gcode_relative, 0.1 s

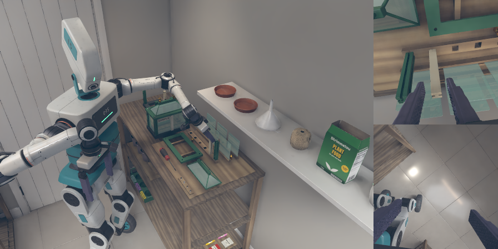R 320 -349 342, 0 0 -100, 0 -100 0, 128. L 585 335 144, 36 38 -85, -73 68 0, 42. Base. Camera 888 -999 1159, -26 79 -56, 95 32 0

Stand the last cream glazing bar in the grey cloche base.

T2 G91 G1 X1.2 Y1.4 Z-2.7 A0.0 B0.0 C-0.2 S41.6
